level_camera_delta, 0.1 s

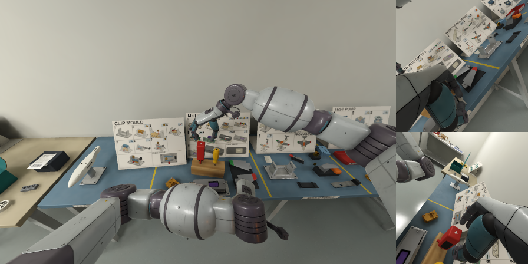R 32 423 507, -1 100 0, -99 -1 15, 59, tips 22 18 153, 30 98 154, 6 98 154. L 181 582 275, -3 99 17, -32 15 -94, 3, tips 24 -41 134, 26 -76 136, 9 -54 93. Base. Camera 688, 0 61 79, 100 0 0

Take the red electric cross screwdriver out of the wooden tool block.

R495507505502499500499t500500500i500500500 L501500499500500500499t500500500i500501500m500500500 B500500500
